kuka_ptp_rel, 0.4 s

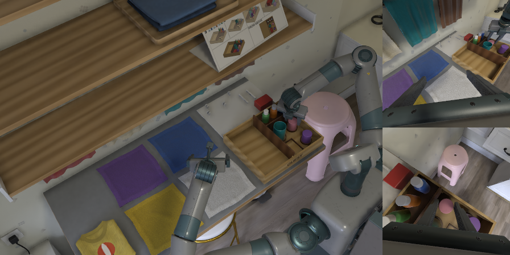R joints 124 40 -112 125 -78 94 -31, 500 -256 64, 11 -32 -94, -94 -33 0, 50. L joints 106 69 -67 126 -77 72 -161, 532 244 230, 51 -50 -70, -70 -71 0, 128. Torso joints 548. Base. Camera -200 830 1588, 52 -36 -78, -66 -75 -8

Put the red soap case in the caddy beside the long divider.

R: PTP_REL {A1 3.49, A2 1.22, A3 3.01, A4 -1.95, A5 3.06, A6 1.62, A7 0.12}
R: GRIP(52.9)
